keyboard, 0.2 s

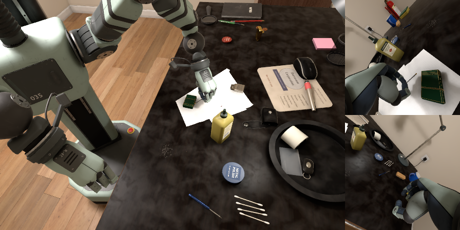R -182 398 151, -1 100 0, 89 1 -45, 7, tips 15 26 91, 15 53 91, 5 36 63, -8 34 55. L 63 574 497, 0 100 1, -43 -1 90, 0, tips 15 -33 91, 16 -42 92, 6 -38 54, -9 -35 49. Camera 603, -7 80 60, 100 9 0

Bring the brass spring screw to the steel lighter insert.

L> a3 r7 s5 k2 e2 l2 ring 0 -1 -1
